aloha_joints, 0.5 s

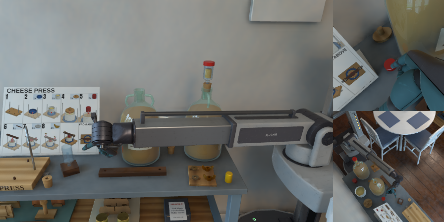R joints -8 93 312 133 93 -9, 888 -52 75, 66 -45 -61, -72 -61 -34, 65, tips 15 -10 122, 16 103 119, 6 36 87, -9 32 78, -19 32 71. Torso joints 439. Base. Camera 672 882 618, -6 -92 -38, -100 6 1
[-0.145, 1.627, 0.312, 2.327, 1.620, -0.161, 0.70, 0.015, -0.010, 0.122, 0.016, 0.103, 0.119, 0.006, 0.036, 0.087, -0.009, 0.032, 0.078, -0.019, 0.032, 0.071, 0.439, 0.000, 0.000, 0.000]

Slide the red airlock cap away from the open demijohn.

[-0.131, 1.621, 0.316, 2.330, 1.633, -0.146, 0.70, 0.015, -0.010, 0.122, 0.016, 0.103, 0.119, 0.006, 0.036, 0.087, -0.009, 0.031, 0.078, -0.018, 0.032, 0.071, 0.439, 0.000, 0.000, 0.000]
